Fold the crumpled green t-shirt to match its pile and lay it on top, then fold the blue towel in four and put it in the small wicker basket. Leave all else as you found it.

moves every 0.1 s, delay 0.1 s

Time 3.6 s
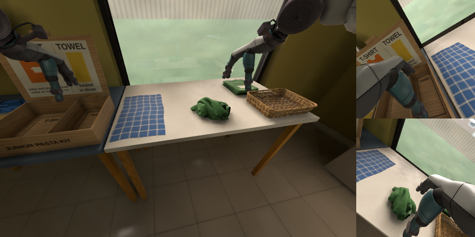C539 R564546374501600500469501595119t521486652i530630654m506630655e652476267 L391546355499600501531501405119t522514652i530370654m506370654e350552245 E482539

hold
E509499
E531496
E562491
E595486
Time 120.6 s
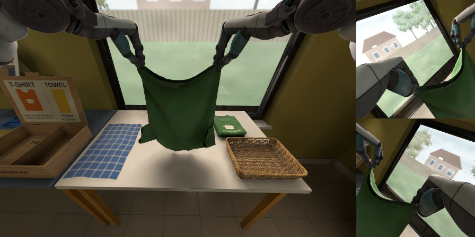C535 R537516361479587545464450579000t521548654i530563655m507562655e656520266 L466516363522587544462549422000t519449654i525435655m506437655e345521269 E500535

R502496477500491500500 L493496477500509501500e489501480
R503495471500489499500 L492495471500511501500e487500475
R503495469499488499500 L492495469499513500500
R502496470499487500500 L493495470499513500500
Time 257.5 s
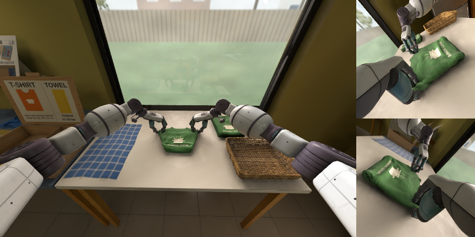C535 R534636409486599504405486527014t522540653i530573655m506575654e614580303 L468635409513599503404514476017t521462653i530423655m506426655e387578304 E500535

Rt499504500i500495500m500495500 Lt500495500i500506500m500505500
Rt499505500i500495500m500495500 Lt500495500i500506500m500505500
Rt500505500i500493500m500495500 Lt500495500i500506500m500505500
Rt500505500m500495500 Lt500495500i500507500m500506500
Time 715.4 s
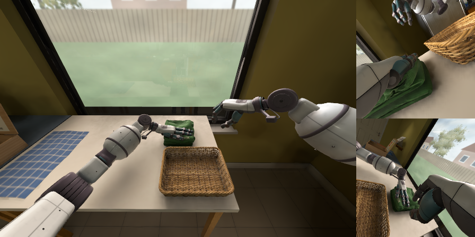C535 R552586366472594520423466554026t521535653i530581655m506581655e656574258 L496646392542591501409542497035t573372592i538322619m506310625e403611294 E500535

Lt499500500m500501501
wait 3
Li502504505
hold
hold
L500501499
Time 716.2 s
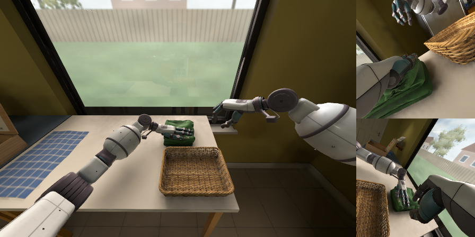C535 R552586366472594520423466554026t521535653i530581655m506581655e656574258 L496645392542591501409542497035t572372592i538322619m506311626e403611294 E500535

L500498499m501500501
L500492500
L500486500
L500481500500500499500m499500500
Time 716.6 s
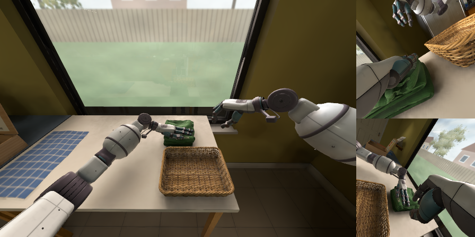C535 R552586366472594520423466554026t521535653i530581655m506581655e656574258 L496642391541591501409541497034t572372592i539326623m507311626e402610294 E500535

L499478500i500499499
L499475501i499497497
L497472501501500499500i498497496
L493468502500499499500
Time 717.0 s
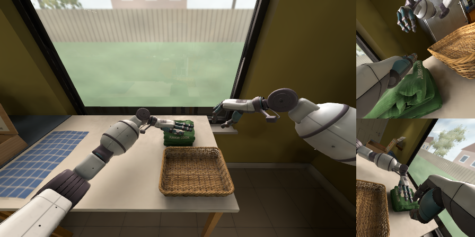C535 R552586366472594520423466554026t521535653i530581655m506581655e656574258 L495631392542591502410542497035t572372592i538324621m506310626e400607295 E500535

L487465504500499499500e487485505
L482461507500499499500
L479459507500498499500
L481464506
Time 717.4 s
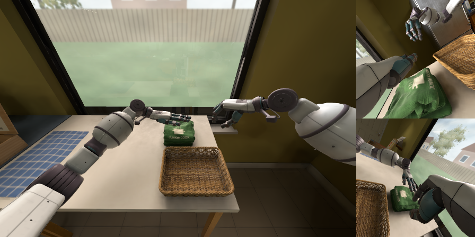C535 R552586366472594520423466554026t521535653i530581655m506581655e656574258 L489617394543590503410543496035t572372592i537323619m506310626e396602296 E500535

L486474505
L493486503
hold
hold
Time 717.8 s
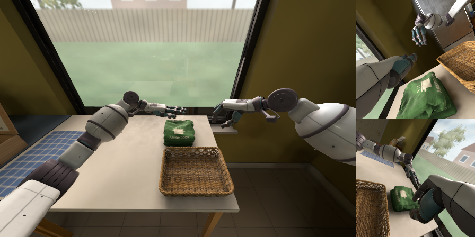C535 R552586366472594520423466554026t521535653i530581655m506581655e656574258 L484607395544590503410544495035t572372592i537323619m506310626e393597298 E500535

hold
L504505508500499500500
L508510517500498501500
L512516526500498502500
L513520531500498502500
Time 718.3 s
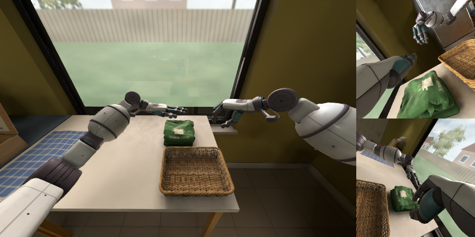C535 R552586366472594520423466554026t521535653i530581655m506581655e657574258 L487610400543590503410543493035t572372592i537323619m506310626e399596302 E500535

L514523530500497502500e527492517
L513523526500497502500e523493514
L510523521501497503500
L509525516501497503500
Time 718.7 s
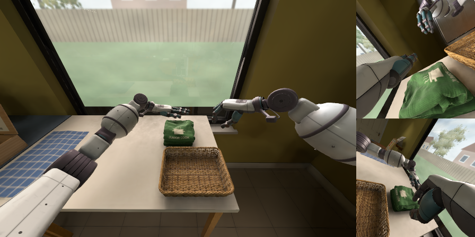C535 R552586366472594520423466555026t521535653i530581655m506581655e656574258 L492620412541591504409541490035t572372592i537323619m506310626e410594308 E500535

L508526512
L507527509500499501500
L505526506
L504524505501500502500
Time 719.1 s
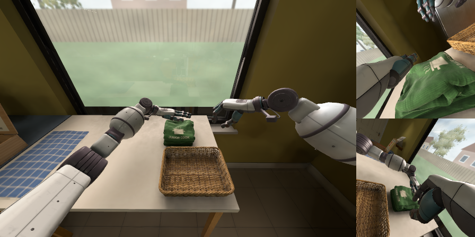C535 R552586366472594520423466555026t521535653i530581655m506581655e656574258 L495631417538592504409539488035t572372592i537323619m506310626e418595310 E500535

L502521504
L501517503
L500515502
L500512501
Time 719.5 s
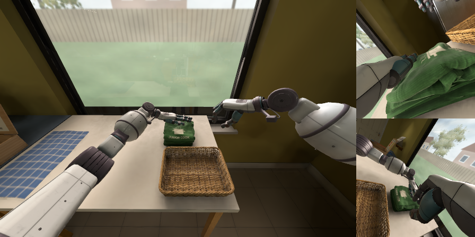C535 R552586366472594520423466554026t521535653i530581655m506581655e656574258 L496640419537593505408537488035t572372592i537323619m506310626e422596311 E500535

L500509501
L500506500
hold
L500501500
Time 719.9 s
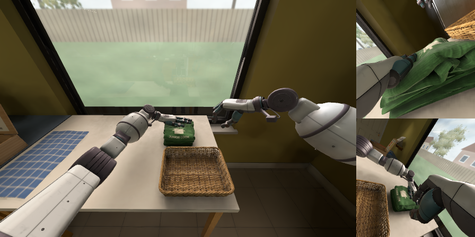C535 R552586366472594520423466554026t521535653i530581655m506581655e656574258 L496643419537593505408537488035t572372592i537323619m506310626e423596311 E500535

hold
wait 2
L500502501
L500504502i500500501
L500504503
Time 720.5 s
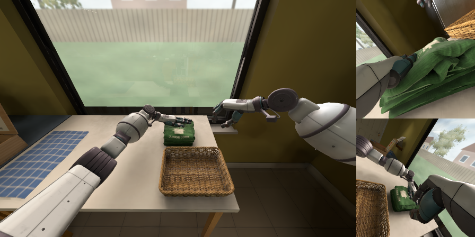C535 R552586366472594520423466554026t521535653i530581655m506581655e656574258 L496644420537593505408538488035t572372592i538322619m506310626e424596311 E500535

L500503505
L500502507
L500501509
L500501511
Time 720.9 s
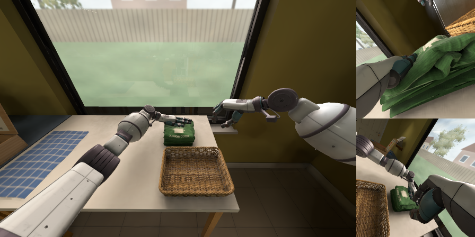C535 R552586366472594520423466554026t521535653i530581655m506581655e656574258 L496644422537593505408538488036t572372592i538322619m506310626e426594312 E500535

L500501511
L499501510t500499499
L500500508
Li500501501
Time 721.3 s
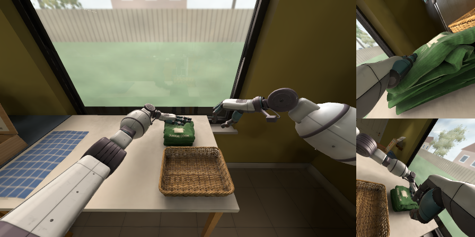C535 R552586366472594520423466555026t521535653i530581655m506581655e656574258 L496645426537593505408538488035t573372591i538322619m506310626e432589316 E500535

Lt499500500
Lt500501500
Lt499500501
hold
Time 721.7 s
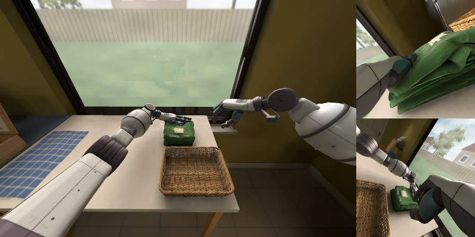C535 R552586366472594520423466554026t521535653i530581655m506581655e656574258 L496644427537593505408537488035t573372591i538323620m506310626e434587317 E500535

Li499501500
hold
Lt501501500
hold
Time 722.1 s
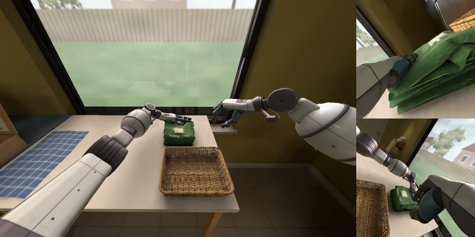C535 R552586366472594520423466554026t521535653i530581655m506581655e656574258 L496644427537593505408537488035t573372592i537323619m506310626e434587317 E500535

Lt499500500
Lt499500500i500500501
hold
Li500500501
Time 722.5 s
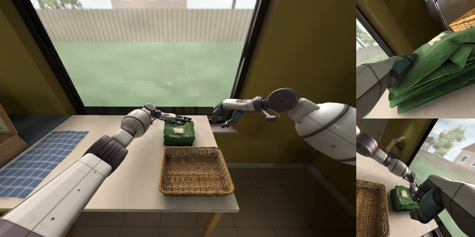C535 R552586366472594520423466554026t521535653i530581655m506581655e656574258 L496644427537593505408537488035t572372592i537323619m506310626e434587317 E500535

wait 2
Lt499500500
Lt498499500
Lt497499500
Lt496499500
hold
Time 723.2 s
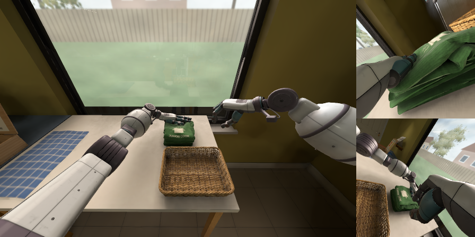C535 R552586366472594520423466554026t521535653i530581655m506581655e656574258 L496644427537593505408537488034t567371591i537323620m506310626e434587317 E500535

Li501500500
Lt498499500
Lt498499500
L500498500
L500494500t500499500
L500489500500500499500t502500500
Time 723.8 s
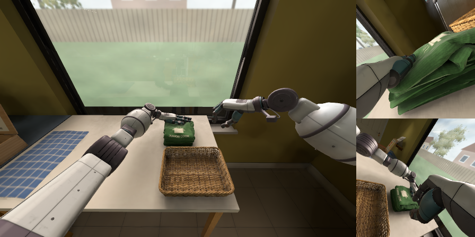C535 R552586366472594520423466554026t521535653i530581655m506581655e656574258 L496644427537593505408537488033t566370592i538323620m506310626e434587317 E500535

L499485500t505501500
L499483500t504501500i499500500e490497499
L500482500500500499500t504501500e489496500
L500481499t502501500e490498499
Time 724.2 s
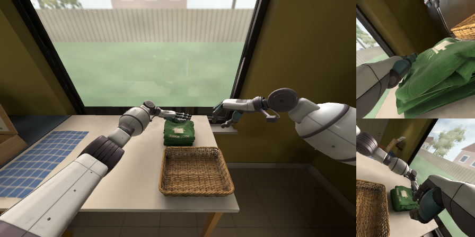C535 R552586366472594520423466554026t521535653i530581655m506581655e656574258 L496637427538592505408538488034t572371592i538323620m506310626e431587317 E500535

L499482497t502501500
L497481492500501498500t497499500
L496481484500502498500t499500500
L495481476500503498500t499500500
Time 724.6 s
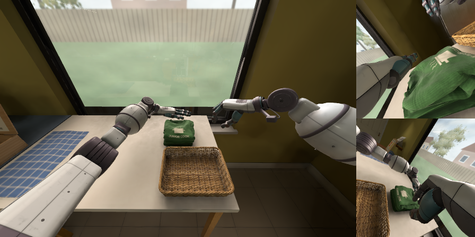C535 R552586366472594520423466554026t521535653i530581655m506581655e656574258 L495629424539592505409540489035t572372592i537323620m506310626e425588315 E500535

L495482471500503498500
L496488470500503498500
L497494471499503498500e476513484
L499498471499503498500e479512485
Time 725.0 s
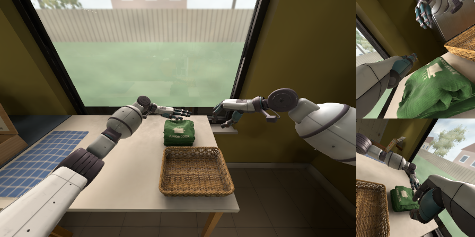C535 R552586366472594520423466554026t521535653i530581655m506581655e656574258 L493623410541591504409541493035t572372591i537323620m506310626e410596307 E500535

L500500471499504499500e481511485
L500500474
L499500480499502499500
L500500487500502499500
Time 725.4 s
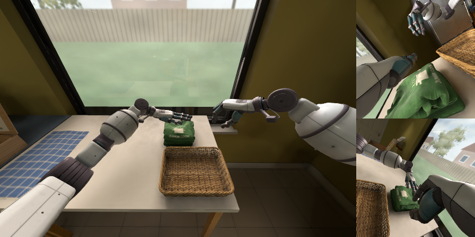C535 R552586366472594520423466554026t521535653i530581655m506581655e656574258 L493622400542591502409542496035t572372591i537323620m506310626e403600302 E500535

L500500495
hold
hold
L500501500
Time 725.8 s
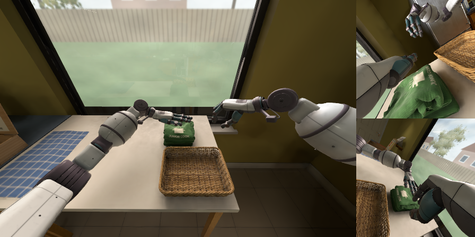C535 R552586366472594520423466554026t521535653i530581655m506581655e656574258 L493622398542591502409542498035t572372591i537323620m506310626e402601300 E500535

L501506498
L503513496
L504520494500500501500
L505523493
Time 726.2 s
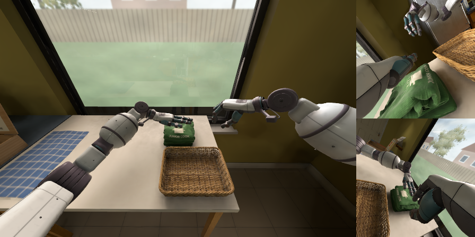C535 R552586366472594520423466554026t521535653i530581655m506581655e656574258 L494628396542591502409542498035t572372591i537323620m506310626e402604298 E500535

L505523493499500501500
L503522494
L502518496500500501500
L501516498
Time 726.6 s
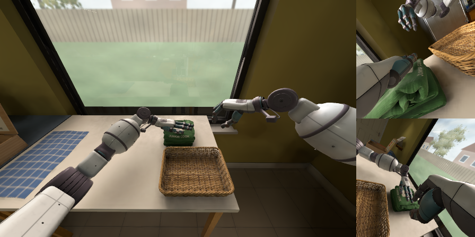C535 R552586366472594520423466554026t521535653i530581655m506581655e656574258 L496637394541591501409541497035t572372591i537323620m506310626e403608296 E500535

L500515499
L500514499500500501500
L501512499
L501511499
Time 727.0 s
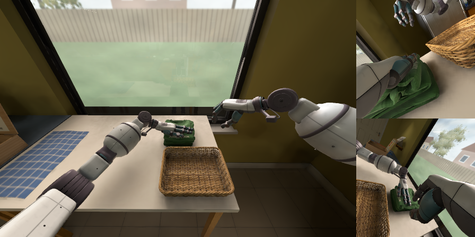C535 R552586366472594520423466554026t521535653i530581655m506581655e656574258 L496643393540592501408540497035t572372591i537323620m506310626e404610295 E500535

L500511499e499500499
L500509499500500501500e499499500
L500507500
Li501502501
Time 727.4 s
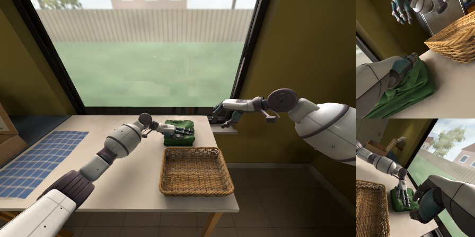C535 R552586366472594520423466554026t521535653i530581655m506581655e656574258 L496645393540592501408540498036t572372591i537321618m506309625e404610295 E500535

L500506500i501502502m501502501
Li501503503
Lt500500501
hold
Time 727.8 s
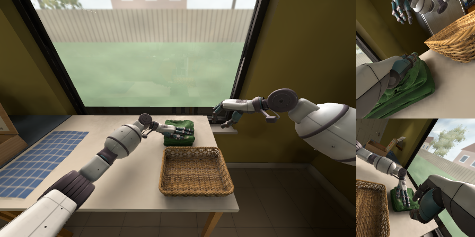C535 R552586366472594520423466554026t521535653i530581655m506581655e656574258 L496646393540592501409540497036t572372591i538321617m507310624e405610295 E500535

Li500504504m500502502
Li500504505
Lt501500500m500502503
L500504500i500504505
L500502500t499500500i500504505
L500498500
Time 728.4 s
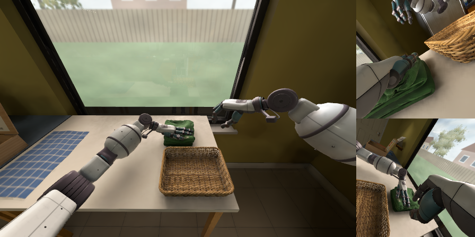C535 R552586366472594520423466554026t521535653i530581655m506581655e656574258 L496646393540591501409540497036t575373592i537322618m506310625e405610295 E500535

L500492500500500501500t498499500i501504505
L500486500
L499480500500500500500m500499500
L499476500i500499499m500499499
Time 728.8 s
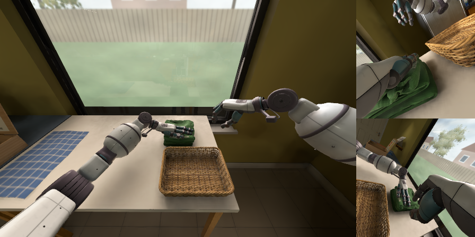C535 R552586366472594520423466554026t521535653i530581655m506581655e656574258 L496641393540592501408540497033t573372592i538326623m506312627e403609295 E500535

L499475501500499500500t501500500i499497497m500499499
L498473502500498501500i499497496m500498497
L494470504500497501500t499500500m500497496e489486505
L490466507500496502500
